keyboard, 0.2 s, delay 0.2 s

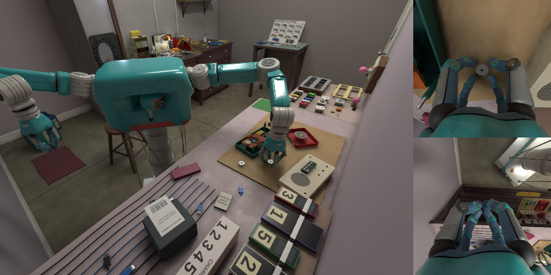R -561 421 520, 1 100 0, 99 -1 16, 5, tips 0 -9 124, 9 0 124, 0 9 123, -9 0 123. L 258 571 587, 0 100 -1, 100 0 -2, 34, tips 0 24 123, 23 0 123, 0 -24 123, -23 0 124. Base. Camera 598, -1 60 80, 100 2 0

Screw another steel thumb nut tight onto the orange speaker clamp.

R> x1 L> f1 s1 x2 thumb 0 -2 0 index -3 0 0 middle 0 2 0 ring 2 0 0
